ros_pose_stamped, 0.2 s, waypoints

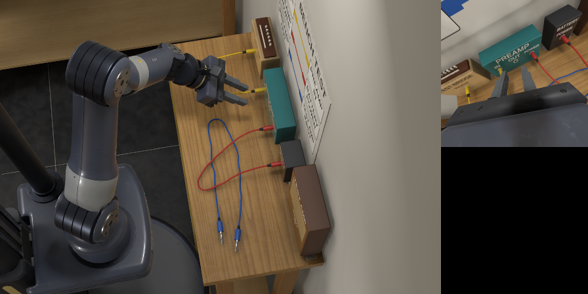R 461 253 105, 75 -21 -63, -27 -96 0, 30. Camera 276 -509 1538, 7 40 -91, 98 -21 -2
pose: {position: {x: 0.4615, y: 0.2526, z: 0.1048}, orientation: {x: 0.893, y: -0.123, z: 0.429, w: 0.057}}
gripper: {position: 0.0298}

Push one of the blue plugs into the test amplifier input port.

pose: {position: {x: 0.4488, y: 0.2246, z: 0.1090}, orientation: {x: 0.881, y: -0.195, z: 0.421, w: 0.090}}
